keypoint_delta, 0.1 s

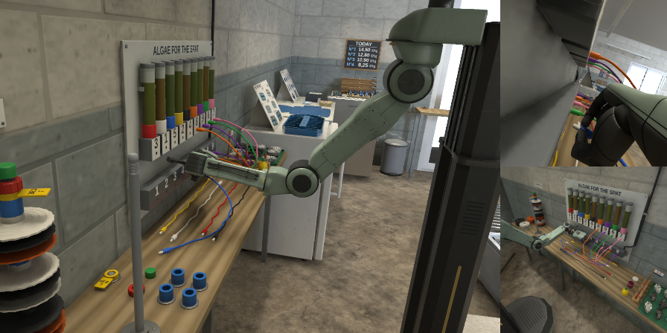R -171 519 1455, -18 80 57, 32 -50 81, 2, tips 25 40 129, 25 67 131, 8 55 76, -14 52 67. Camera 1400, 2 31 95, 100 -5 0

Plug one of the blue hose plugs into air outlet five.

R500500500501498503497502496t500505498i501494496m500500500r500500500
